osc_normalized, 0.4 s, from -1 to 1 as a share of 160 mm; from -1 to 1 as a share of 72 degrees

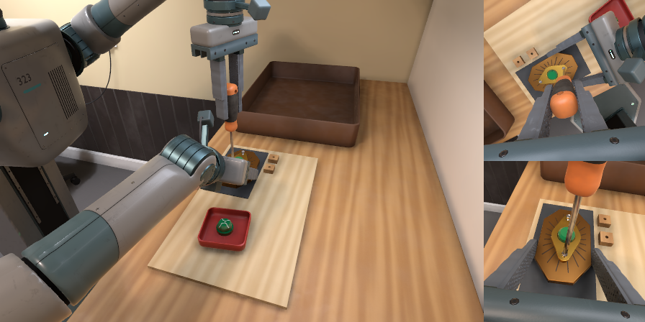R 583 -68 829, 16 76 -63, 98 -20 0, 88. L 580 -72 993, -1 0 -100, -55 -84 0, 33. Base. Camera 674 -622 1256, -10 81 -58, 99 11 -2

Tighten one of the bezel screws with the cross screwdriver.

[0.000, 0.000, 0.000, 0.000, 0.000, 0.000, -0.21, 0.001, -0.014, -0.004, 0.000, 0.001, 0.665, 1.00, 0.000, 0.000, 0.000]
